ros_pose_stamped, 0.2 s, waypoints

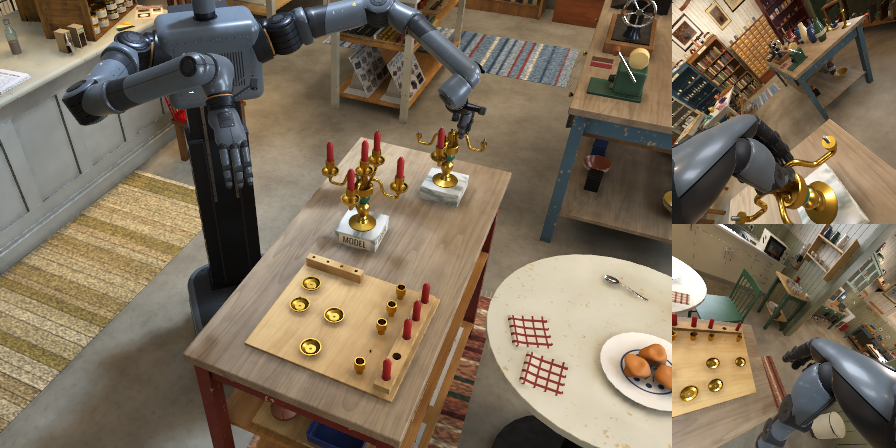R 607 -26 424, 0 0 -100, 100 0 0, 96, tips 17 -13 122, 29 106 123, 6 107 125, -18 107 121. L 363 704 243, -5 3 -100, 70 -71 -6, 4, tips 17 -36 123, 24 -56 124, 6 -56 124, -14 -43 57. Base. Camera 1788 -176 1205, -74 24 -63, 31 95 0
right_pose: {position: {x: 0.6068, y: -0.0256, z: 0.4237}, orientation: {x: 0.707, y: 0.707, z: 0.000, w: 0.000}}
right_gripper: {position: 0.0960}
right_thumb: {thumb_x: 0.0169, thumb_y: -0.0127, thumb_z: 0.1219}
right_index: {index_x: 0.0291, index_y: 0.1060, index_z: 0.1235}
right_middle: {middle_x: 0.0056, middle_y: 0.1070, middle_z: 0.1246}
right_ring: {ring_x: -0.0180, ring_y: 0.1068, ring_z: 0.1211}
left_pose: {position: {x: 0.3630, y: 0.7039, z: 0.2435}, orientation: {x: -0.925, y: -0.378, z: 0.018, w: 0.023}}
left_gripper: {position: 0.0036}
left_thumb: {thumb_x: 0.0170, thumb_y: -0.0361, thumb_z: 0.1232}
left_index: {index_x: 0.0243, index_y: -0.0561, index_z: 0.1244}
left_middle: {middle_x: 0.0056, middle_y: -0.0562, middle_z: 0.1243}
left_ring: {ring_x: -0.0136, ring_y: -0.0430, ring_z: 0.0567}
base: {forward: 0.0000, left: 0.0000, turn_left: 0.000}

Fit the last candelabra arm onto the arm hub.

right_pose: {position: {x: 0.6067, y: -0.0265, z: 0.4235}, orientation: {x: 0.707, y: 0.707, z: 0.000, w: 0.000}}
right_thumb: {thumb_x: 0.0168, thumb_y: -0.0127, thumb_z: 0.1219}
left_pose: {position: {x: 0.3622, y: 0.7044, z: 0.2422}, orientation: {x: -0.927, y: -0.375, z: 0.018, w: 0.022}}
left_gripper: {position: 0.0000}
left_thumb: {thumb_x: 0.0191, thumb_y: -0.0533, thumb_z: 0.1166}
left_index: {index_x: 0.0234, index_y: -0.0449, index_z: 0.1198}
left_middle: {middle_x: 0.0056, middle_y: -0.0477, middle_z: 0.1204}
left_ring: {ring_x: -0.0134, ring_y: -0.0421, ring_z: 0.0566}
base: {forward: -0.0003, left: 0.0000, turn_left: -0.001}
